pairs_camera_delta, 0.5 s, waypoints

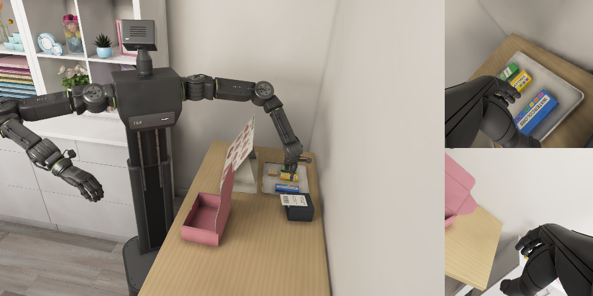R -418 155 995, 28 89 36, 88 -9 -46, 50, tips 13 8 104, 18 70 105, 4 71 105, -10 71 102, -23 72 91. L 341 136 1508, -5 92 38, -27 35 -90, 68, tips 13 1 104, 18 -80 105, 3 -79 105, -11 -80 102, -23 -81 89. Base. Camera 979, 3 -87 -50

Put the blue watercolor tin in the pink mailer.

R: position x=-1 y=+1 z=+0 grip=-1 thumb thumb_x=+0 thumb_y=+0 thumb_z=+0 index index_x=+0 index_y=+0 index_z=+0 ring ring_x=+0 ring_y=+0 ring_z=+0 little little_x=+0 little_y=+0 little_z=+1 | L: position x=+0 y=+5 z=+32 rotation rx=+7.0 ry=-6.5 rz=-1.4 grip=-1 thumb thumb_x=+0 thumb_y=+0 thumb_z=+0 index index_x=+0 index_y=+0 index_z=+0 middle middle_x=+0 middle_y=+1 middle_z=+0 ring ring_x=+0 ring_y=+1 ring_z=+0 little little_x=+0 little_y=+1 little_z=+1 | base forward=+0 left=+0 turn_left=+0.0
